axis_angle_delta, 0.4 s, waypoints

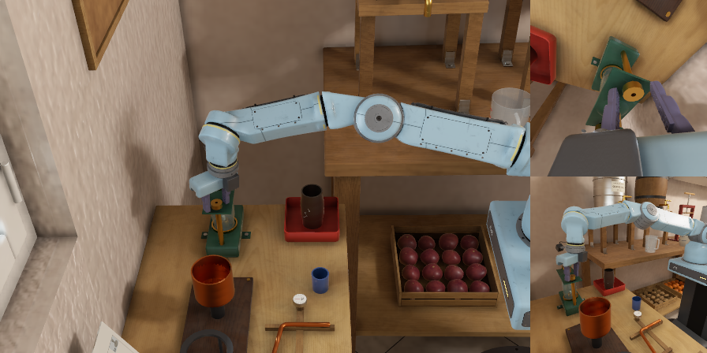R 795 -51 169, 8 -3 -100, 77 63 4, 40. Camera 544 1181 1224, 10 -78 -62, -100 -7 -6

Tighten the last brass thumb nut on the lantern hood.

position: 0.3 -0.2 -0.1; rotation: -0.07 -0.04 1.00 7.6
